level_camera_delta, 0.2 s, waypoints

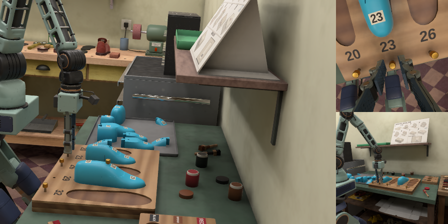R -284 500 1344, -1 100 0, -1 0 -100, 28. Base. Camera 573, 2 26 97, 100 -8 0

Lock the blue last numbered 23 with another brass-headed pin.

R500502500500500500472 B500500500
